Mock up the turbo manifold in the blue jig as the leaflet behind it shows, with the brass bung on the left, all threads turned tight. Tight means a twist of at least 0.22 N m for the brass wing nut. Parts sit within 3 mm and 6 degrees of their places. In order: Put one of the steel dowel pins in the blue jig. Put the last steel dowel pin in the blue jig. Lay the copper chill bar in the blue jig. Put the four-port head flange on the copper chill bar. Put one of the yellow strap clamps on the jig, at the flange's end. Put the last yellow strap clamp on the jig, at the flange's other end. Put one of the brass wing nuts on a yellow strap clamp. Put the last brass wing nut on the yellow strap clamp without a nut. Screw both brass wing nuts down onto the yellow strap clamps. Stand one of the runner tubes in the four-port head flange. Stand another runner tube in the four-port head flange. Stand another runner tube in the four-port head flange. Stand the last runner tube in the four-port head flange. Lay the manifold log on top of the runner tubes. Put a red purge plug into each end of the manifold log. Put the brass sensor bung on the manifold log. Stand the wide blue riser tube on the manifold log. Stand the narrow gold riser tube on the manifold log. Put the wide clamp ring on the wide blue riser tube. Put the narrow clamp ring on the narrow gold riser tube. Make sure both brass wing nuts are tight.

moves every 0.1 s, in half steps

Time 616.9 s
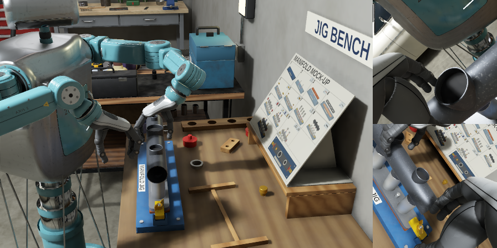C525 R456623469501600500590499544052t515513624i521580625m504579625e374588421 L476633521499600498599502512068t515494624i521412625m504412625e475587586

L511436514502480501500e508462529
L520458526500468500500t500496500i500503500m500503500
L527482539500462500500t500491500i500508500m500508500
L530496542499460502500t500487500i500512500m500512500
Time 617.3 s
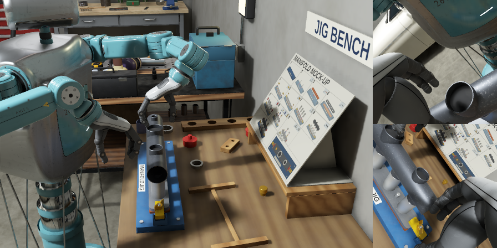C525 R456623469501600500590499544052t515513624i521580625m504579625e374588421 L480623526499600498595501532061t515491624i521415625m504415626e478582595

L534504544499460502500t500488500i500512500m500512500
L534506544500462500500t500490500i500512500m500512500
L533506546502462501500t500492500i500505500m500506500e505496570
L531506545502462501500t500498500i500505500m500505500e500494570
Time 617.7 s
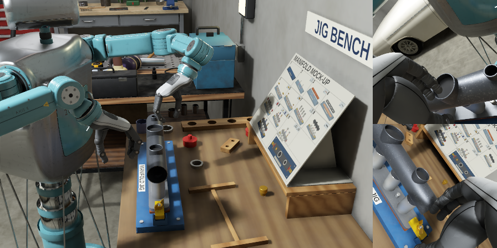C525 R456623469501600500590499544052t515513624i521580625m504579625e374588421 L486624535499600498582502558033t515478624i521429626m504429626e480582611

L531506545500462500500t500497500e499498569
L534506544500462500500t500494499i500506499m500504499e496500565
L534506544500462500500t500499500i500501500m500501500e492500563
L534506544500462500500t499500500i500499500e491496558
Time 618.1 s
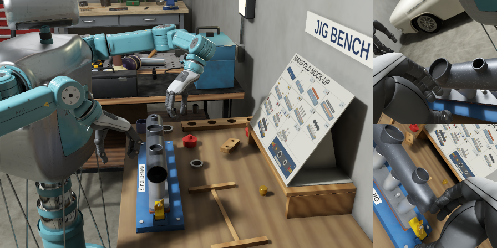C525 R456623469501600500590499544052t515513624i521580625m504579625e374588421 L493625545500600498562502578025t515473624i521434625m504433625e479582625

L533506546500462500500t500502500e488498559
L533504546500460500500
L532506543502460501500
L532506543500462500500
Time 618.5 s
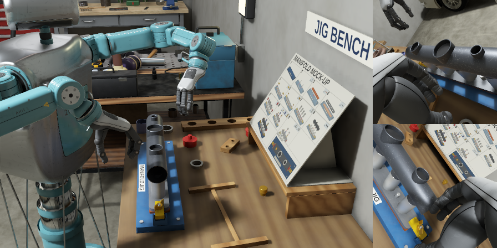C525 R456623469501600500590499544052t515513624i521580625m504579625e374588421 L500627554500600498537502593028t515475624i521432625m504432626e476582637

L532506543500462500500
L533506546500462500500
L533506546500462500500
L534504544500462500500e481494537
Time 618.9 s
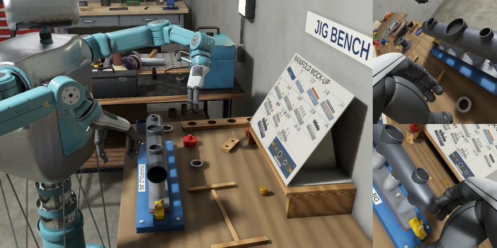C525 R456623469501600500590499544052t515513624i521580625m504579625e374588421 L507628564500600498510502600028t515475624i521432625m504432626e472582647

L532504543500462500500e480490535
L532506543502462501500e478490534
L533506546502462501500
R500500500 L533506546500462500500
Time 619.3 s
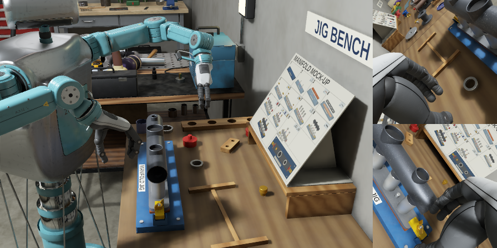C525 R456623469501600500590499544052t515513624i521580625m504579625e374587421 L514629573500600499482501598028t515475624i521432625m504432626e468580654

L534508544500460500500
L532506543500460500500
L532504543500462500500
L533504546500462500500
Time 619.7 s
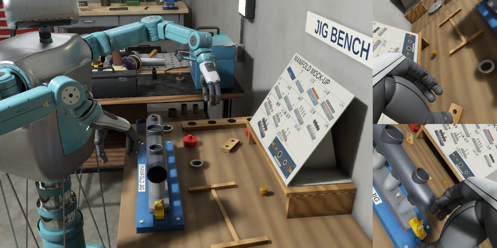C525 R456623469501600500590499545052t515513624i521580625m504579625e374588421 L521630582500600498454501589028t515475624i521432625m504432626e464581659

L533506546502462501500
L534506544503462499500e489490512
L535506542501462498500
L535508542500460500500
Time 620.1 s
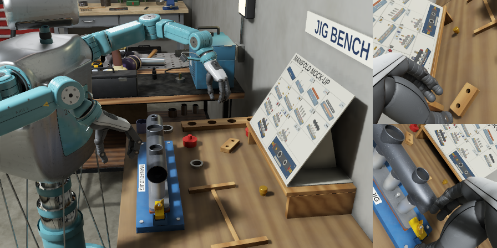C525 R456623469501600500590499544052t515513624i521580625m504579625e374588421 L528632592500600499431501573028t515475624i521432625m504432626e462579662

L536508539500460500500
L541510534500462500500
L544510529502462501500
L547514526502462501500
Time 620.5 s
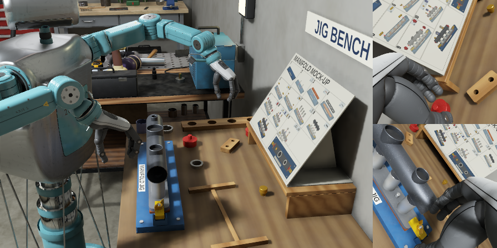C525 R456622469501600500590499544052t515513624i521580625m504579625e374588421 L537634600500600499413500550028t515475624i521432625m504432626e463579661

L550516521501462498500
L554518514501462498500e524492465
L568524508500472500500
L583532504500484500500
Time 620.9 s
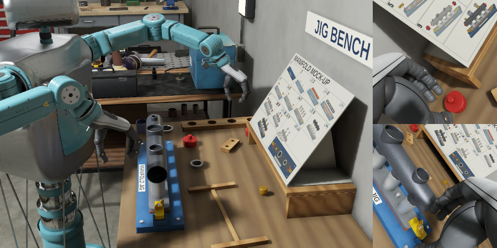C525 R456623469501600500590499544052t515513624i521580625m504579625e374588421 L549637603500600499404500527028t515475624i521432625m504432626e468579654

L584556502
L573572501501498498500
L549580500
L525574499
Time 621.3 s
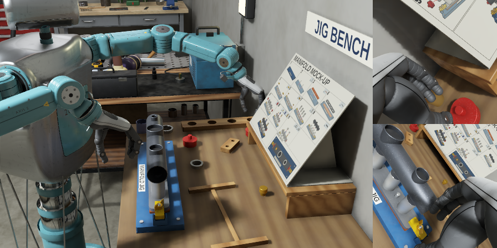C525 R456623469501600500590499544052t515513624i521580625m504579625e374588421 L564651603499600500403499523028t515475624i521432625m504432626e476589640

L509546500
L502516501
hold
hold
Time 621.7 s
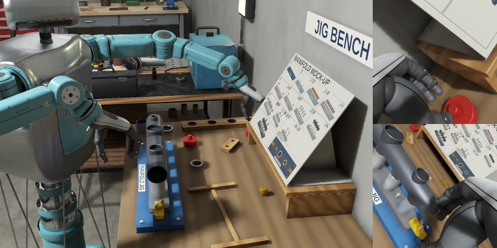C525 R456622469501600500590499545052t515513624i521580625m504579625e374588421 L565657603500600500403500524028t515475624i521432625m504432626e476592638

hold
hold
L498520499
L498540499
L499546497
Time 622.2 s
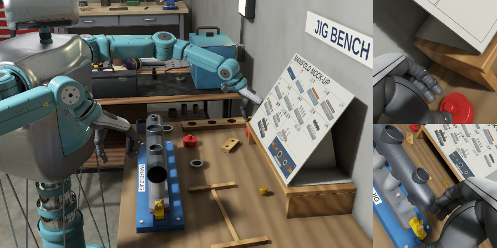C525 R456623469501600500590499544052t515513624i521580625m504579625e374588421 L564661603500600500403500524028t515475624i521432625m504432626e477595637

L501538498
L500522500
L499508502
hold
